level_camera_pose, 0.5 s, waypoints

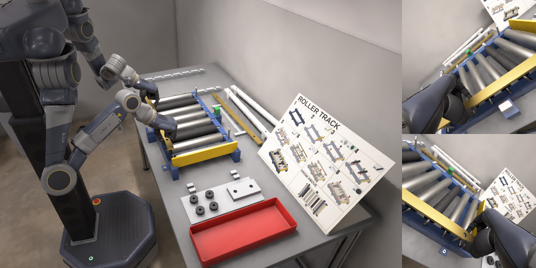R -132 654 808, 1 100 0, 93 -1 36, 8, tips 15 31 124, 16 62 126, 6 45 63, -10 42 56, -22 42 51. L -228 653 1054, 1 100 0, -93 1 -36, 8, tips 15 -30 124, 16 -61 125, 7 -45 63, -10 -42 56, -22 -42 51. Base. Camera 794, -1 61 79, 100 1 0
R467664452501600500593499536008t500500500i500500500m500500500r500500500l500500500 L443663513501600500407501464008t500500500i500500500m500500500r500500500l500500500 B500500500

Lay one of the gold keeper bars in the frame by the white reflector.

R467667452502600501593498536000t502517494i503481494 L443667513501600500407501464000t502483495i502517494
